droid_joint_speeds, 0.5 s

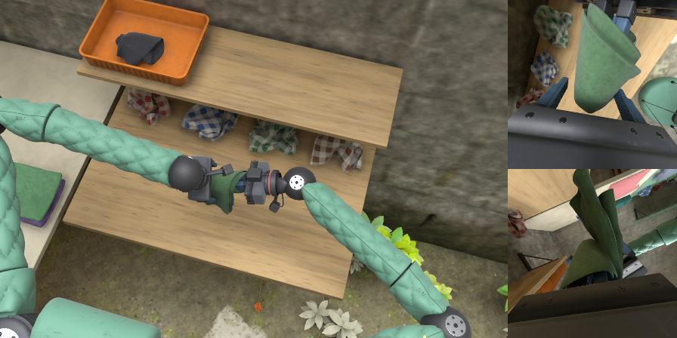R joints 72 56 -75 120 145 -40 123, 630 -49 296, -15 97 -21, -98 -12 17, 5. L joints 107 33 -98 128 77 -77 19, 629 -17 278, 40 -13 -91, -90 -22 -36, 85. Torso joints 648. Base. Camera -19 -317 1705, 45 12 -89, 28 -96 1

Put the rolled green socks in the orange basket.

[0.00, 0.00, 0.00, 0.00, 0.00, 0.00, 0.00, 1.00, -0.01, 0.00, 0.00, 0.00, -0.01, 0.00, 0.00, 0.22, 0.000, 0.000, 0.000, 0.000]
